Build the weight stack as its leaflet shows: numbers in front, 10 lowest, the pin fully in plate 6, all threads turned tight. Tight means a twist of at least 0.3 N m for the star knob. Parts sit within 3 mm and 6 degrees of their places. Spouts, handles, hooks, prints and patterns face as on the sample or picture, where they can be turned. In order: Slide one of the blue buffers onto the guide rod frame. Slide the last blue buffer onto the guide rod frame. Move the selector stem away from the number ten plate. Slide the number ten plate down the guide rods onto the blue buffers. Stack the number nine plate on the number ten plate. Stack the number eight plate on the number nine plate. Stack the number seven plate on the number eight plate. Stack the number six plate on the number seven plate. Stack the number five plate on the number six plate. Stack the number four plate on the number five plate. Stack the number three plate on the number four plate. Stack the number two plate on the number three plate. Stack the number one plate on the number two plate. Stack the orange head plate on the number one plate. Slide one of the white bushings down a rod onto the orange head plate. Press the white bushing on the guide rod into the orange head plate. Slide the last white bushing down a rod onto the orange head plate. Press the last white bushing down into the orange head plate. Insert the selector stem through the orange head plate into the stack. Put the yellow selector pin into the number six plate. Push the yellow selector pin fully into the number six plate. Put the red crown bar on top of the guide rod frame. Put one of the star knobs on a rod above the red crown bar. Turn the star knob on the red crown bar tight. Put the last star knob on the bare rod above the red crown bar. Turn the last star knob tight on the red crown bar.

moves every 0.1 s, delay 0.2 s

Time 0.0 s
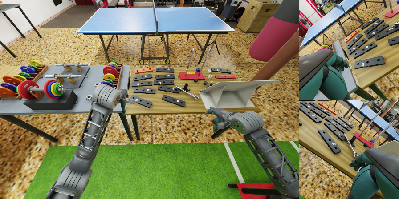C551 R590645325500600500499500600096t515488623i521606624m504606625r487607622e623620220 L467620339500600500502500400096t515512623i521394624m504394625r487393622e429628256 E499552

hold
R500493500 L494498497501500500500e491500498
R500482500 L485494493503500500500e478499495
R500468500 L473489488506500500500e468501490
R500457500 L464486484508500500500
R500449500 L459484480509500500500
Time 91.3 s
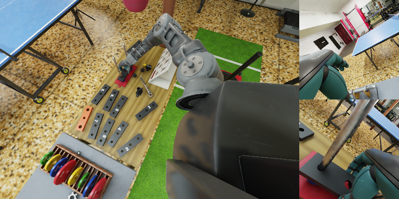C568 R446705404502600501409502541050t515514624i523579625m506579625r490543556e521586374 L408594161461592504592539491096t515512623i521394624m504394625r487393622e512582094 E415568

R500501501
R500500501
hold
hold
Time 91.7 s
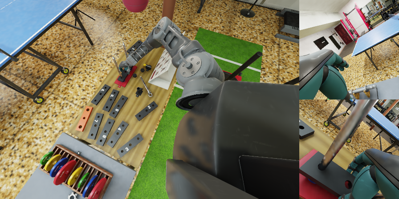C568 R446707404502600501409501542049t516514624i523578625m506578625r490543556e520589373 L408594161461592504592539491096t515512623i521394624m504394625r487393622e512582094 E415568

R499497500
hold
hold
hold
R499497501
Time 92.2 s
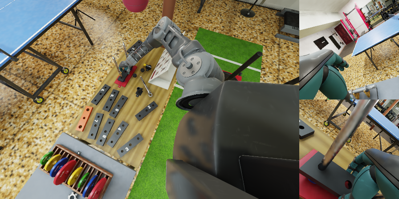C568 R446707404502600501409501542049t516514624i523578625m506578625r490543556e520589373 L408594161461592504592539491096t515512623i521394624m504394625r487393622e512582094 E415568

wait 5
Rt503545485m500479493
hold
R499500501t502536490i498481496m500483495
Rt501515498i499493499m500493499
R500499500t500499500i500501500m499501500
Rt500498500i500503500m499503500
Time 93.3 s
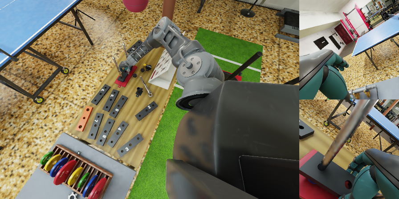C568 R446707404502600501409501542050t515513624i523578625m507578625r490543556e520589373 L408594161461592504592539491096t515512623i521394624m504394625r487393622e512582094 E415568

Rt501496500i500505500m500505500
Rt501493499i500509500m500509500r500498504
Rt500495500i500505500m500505500r500499505
Rt499499500i500501500m500501500r500499505
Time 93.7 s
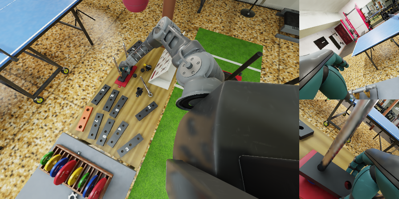C568 R446707404502600501409501542056t515510625i523581625m506581625r490543556e520589373 L408594161461592504592539491096t515512623i521394624m504394625r487393622e512582094 E415568

R501499500t499497500i500503500m500504500r500499505
R501491500m500504500r500499505
R500479501t500496500i500505500m500505500r500499504
R499462501t500496500i500505500m500504500
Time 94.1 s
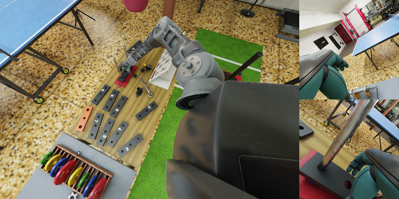C568 R446707404502600501409501542066t515506624i523587626m506587626r490542562e520589373 L408594161461592504592539491096t515512623i521394624m504394625r487393622e512582094 E415568

R500450501
R501444501500499500500
R502443500
R501443498499499500500
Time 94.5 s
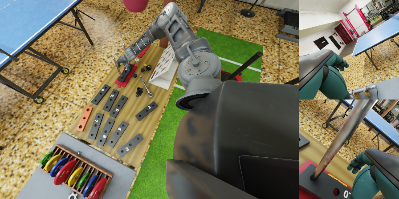C568 R446690405502600502409501542078t515500624i523593626m506593626r490541566e525578376 L408594161461592504592539491096t515512623i521394624m504394625r487393622e512582094 E415568

R500442498499499500500
R500441499
R500441500500498500500
R500441500e528495495
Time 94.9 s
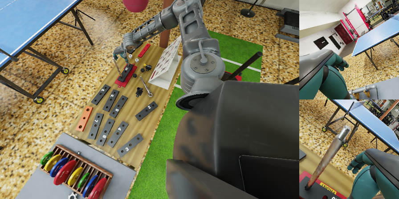C568 R446667405501600501409501541078t515500624i523594626m506593626r490541566e539568378 L408594161461592504592539491096t515512623i521394624m504394625r487393622e512582094 E415568

R499442500e523498496
R496444493499499500500e518499497
R492450483e511498498
R486467468e501499500
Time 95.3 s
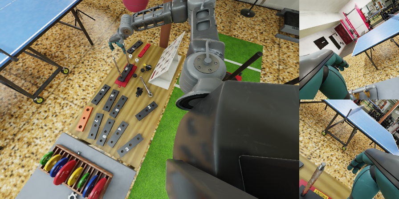C568 R446643404501600502408500539078t515500624i523594626m506593626r490541566e551566376 L408593161461592504592539491096t515512623i521394624m504394625r487393622e512582094 E415568

R480486455500499500500e490501501
R477504448
R478515449
R480526452499499500500
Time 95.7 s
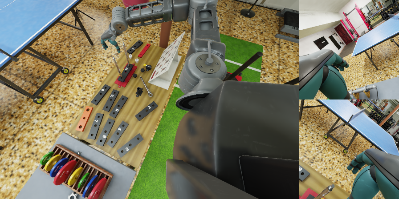C568 R440631390501600501407500538078t515500624i523594626m506593626r490541566e552565376 L408594161461592504592539491096t515512623i521394624m504394625r487393622e512582094 E415568

R480531454
R480534455
R481534456500499501500
R481534456
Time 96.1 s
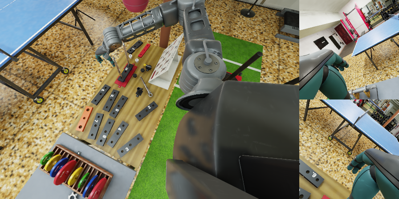C568 R431642371501600500407501537078t515500624i523594626m506593626r490541566e541566378 L408594161461592504592539491096t515512623i521394624m504394625r487393622e512582094 E415568

R482534456500499500500
R481533457500499500500
R482531460e458511491
R486525467500499501500
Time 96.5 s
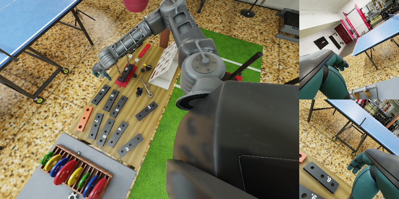C568 R424654355501600500407500536078t515500624i523594626m506593626r490541566e526570377 L408594161461592504592539491096t515512623i521394624m504394625r487393622e512582094 E415568

R489518476
R495510488
hold
R500500500
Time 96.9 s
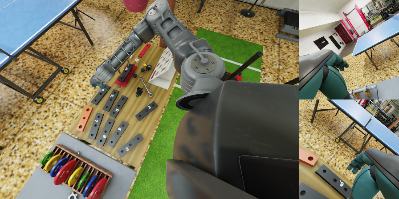C568 R418665340500600501406500535078t515500624i523594626m506593626r490541566e512574374 L408594161461592504592539491096t515512623i521394624m504394625r487393622e512582094 E415568

hold
hold
R500503500 L500503500
R500509501e500508500 L500509500e500509500
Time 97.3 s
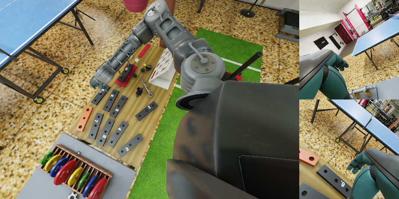C568 R418666340500600501406500535078t515500624i523594626m506593626r490541566e511574373 L408594161461592504592539491096t515512623i521394624m504394625r487393622e512582094 E415568

R500516500e500516500 L500517500e500517500
R501522500e500522500 L500523500e500523500
R500526500e499523499 L500527500e501525501
R500525501e499522500 L500524500e501523500
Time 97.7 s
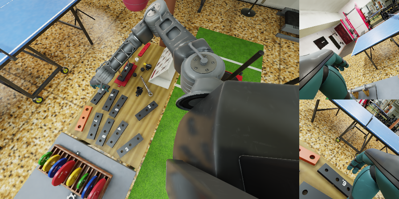C568 R418666340500600501406500535078t515500624i523594626m506593626r490541566e510573373 L408594161461592504592539491096t515512623i521394624m504394625r487393622e512581094 E415568

R500523500e500522500 L500523500e500523500
R500523500e500523500 L500523500e500523500
R500523500e500523500 L500524500e500523500
R500522500e500522500 L500522500e500522500
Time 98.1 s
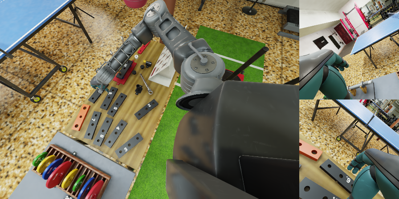C568 R418667340500600501406500535078t515500624i523594626m506593626r490541566e510575373 L408595161461592504592539491096t515512623i521394624m504394625r487393622e513583094 E415568

R500521500e501522500 L500521500e500522500
R500520500e501521500 L500520500e500521500
R500520500e500520500 L500520500e500520500
R500520500e500519500 L500519500e500519500
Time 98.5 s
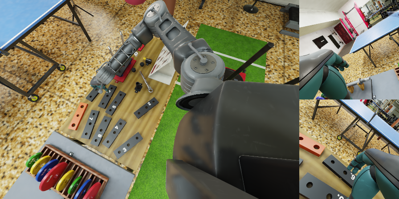C568 R418667340500600500406500535078t515500624i523594626m506593626r490541566e510574373 L408596161461592504592539491096t515512623i521394624m504394625r487393622e513582094 E415568

R500519500e500519500 L500519500e500519500
R500517500e501518500 L500517500e500518500
R500513500e501516501 L500514500e499515499
R500507500e502511501 L500507500e499509499
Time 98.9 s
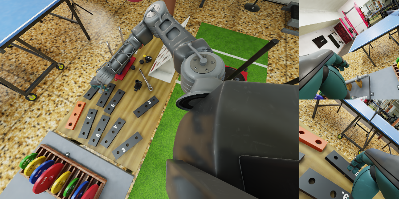C568 R418668340500600501406500535078t515500624i523594626m506593626r490541566e510574373 L408596161461592504592539491096t515512623i521394624m504394625r487393622e513582094 E415568

Le499504499
hold
hold
hold
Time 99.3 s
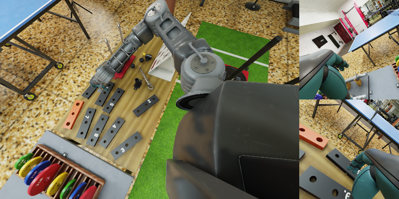C568 R418665340500600501406500535078t515500624i523594626m506593626r490541566e511574373 L408594161461592504592539491096t515512623i521394624m504394625r487393622e512582094 E415568

R500513499499500500500t500502500
R500526499t501511501i500496501m500495500r500500499
R501533499t500504500i500496500m500496500r500500501
R500530499t500502500
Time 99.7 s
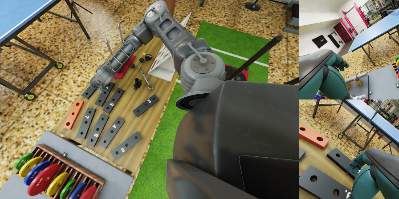C568 R418669340500600500406500535077t515501624i523593626m506593626r490541566e510575373 L408594161461592504592539491096t515512623i521394624m504394625r487393622e512582094 E415568

R500525500r500500501
R500520500t500511500i500497500m500494499r500500499e490505495
R500512500t500499500i500499500m500499500r500499500e494502497
R499505500
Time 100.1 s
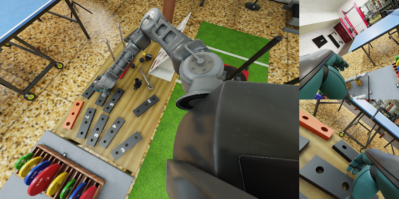C568 R418680340500600500406500535069t515505625i523589626m506589626r490541566e507580371 L408594161461592504592539491096t515512623i521394624m504394625r487393622e512582094 E415568

hold
R501501500
Rt500504500i500496500m500495500r500501500
hold
